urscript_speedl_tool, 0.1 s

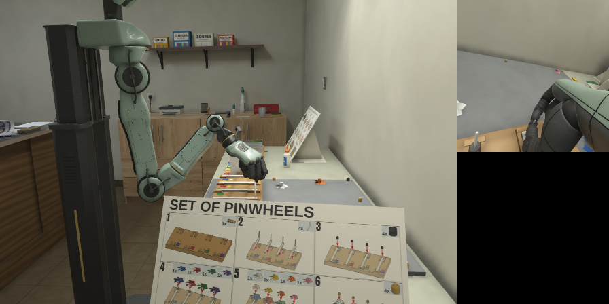R 95 412 1318, 19 98 10, 70 -6 -71, 1, tips 23 41 129, 25 68 131, 8 54 77, -14 51 68. Base. Camera 498, -1 22 98, 100 2 0

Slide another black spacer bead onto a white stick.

speedl(in_tool([-0.005, -0.001, 0.023, 0.00, 0.00, 0.00]), a=5)
rq_move(254)
set_thumb([0.000, 0.000, 0.000])
set_index([0.000, 0.000, 0.000])
set_middle([0.000, 0.000, 0.000])
set_ring([0.000, 0.000, 0.000])
set_base([0.000, 0.000, 0.00])
